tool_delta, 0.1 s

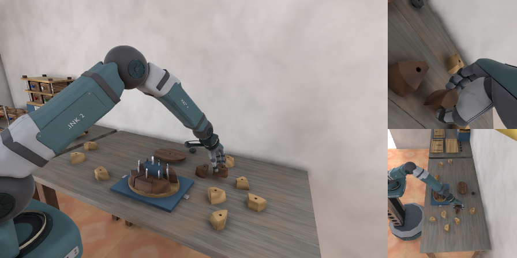R 125 450 779, 23 97 -10, 44 -1 90, 40, tips 15 18 124, 24 72 125, 6 74 126. Base. Camera 514, 1 34 94, 100 -3 0

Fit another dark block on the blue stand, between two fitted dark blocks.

R530490461499502496485t500515497i499493499m500491498
